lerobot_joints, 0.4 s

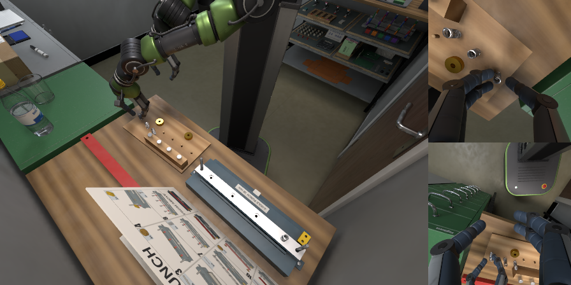R joints 1 -49 126 -41 -77 -85, 151 -294 104, 0 0 -100, -6 100 0, 44, tips 0 -31 145, 12 30 147, -12 30 147. L joints -65 33 38 14 -35 158, 322 -332 41, -1 5 -100, 21 -98 -5, 18, tips 0 18 146, 12 -17 147, -12 -17 147. Torso joints 812. Base. Camera 733 97 604, -55 -17 -82, -33 95 2
{"right_j1.pos": 1.4, "right_j2.pos": -49.1, "right_j3.pos": 126.4, "right_j4.pos": -41.0, "right_j5.pos": -77.5, "right_j6.pos": -85.3, "right_grip.pos": 35, "right_thumb_x.pos": 0.0, "right_thumb_y.pos": -30.9, "right_thumb_z.pos": 145.1, "right_index_x.pos": 11.5, "right_index_y.pos": 30.4, "right_index_z.pos": 146.5, "right_middle_x.pos": -11.5, "right_middle_y.pos": 30.1, "right_middle_z.pos": 146.8, "left_j1.pos": -65.1, "left_j2.pos": 32.7, "left_j3.pos": 37.8, "left_j4.pos": 13.6, "left_j5.pos": -34.7, "left_j6.pos": 158.4, "left_grip.pos": 14, "left_thumb_x.pos": 0.0, "left_thumb_y.pos": 18.0, "left_thumb_z.pos": 145.8, "left_index_x.pos": 11.5, "left_index_y.pos": -17.0, "left_index_z.pos": 147.1, "left_middle_x.pos": -11.5, "left_middle_y.pos": -17.0, "left_middle_z.pos": 147.2, "t1.pos": 811.5, "forward.pos": 0.0, "left.pos": 0.0, "turn_left.pos": 0.0}

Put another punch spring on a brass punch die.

{"right_j1.pos": 1.4, "right_j2.pos": -49.1, "right_j3.pos": 126.4, "right_j4.pos": -41.0, "right_j5.pos": -77.5, "right_j6.pos": -85.3, "right_grip.pos": 35, "right_thumb_x.pos": 0.0, "right_thumb_y.pos": -30.4, "right_thumb_z.pos": 145.1, "right_index_x.pos": 11.5, "right_index_y.pos": 30.1, "right_index_z.pos": 146.5, "right_middle_x.pos": -11.5, "right_middle_y.pos": 30.7, "right_middle_z.pos": 146.8, "left_j1.pos": -65.0, "left_j2.pos": 33.4, "left_j3.pos": 35.6, "left_j4.pos": 14.1, "left_j5.pos": -33.4, "left_j6.pos": 157.8, "left_grip.pos": 14, "left_thumb_x.pos": 0.0, "left_thumb_y.pos": 17.6, "left_thumb_z.pos": 145.7, "left_index_x.pos": 11.5, "left_index_y.pos": -16.6, "left_index_z.pos": 147.0, "left_middle_x.pos": -11.5, "left_middle_y.pos": -16.3, "left_middle_z.pos": 147.1, "t1.pos": 811.6, "forward.pos": 0.0, "left.pos": 0.2, "turn_left.pos": 0.0}
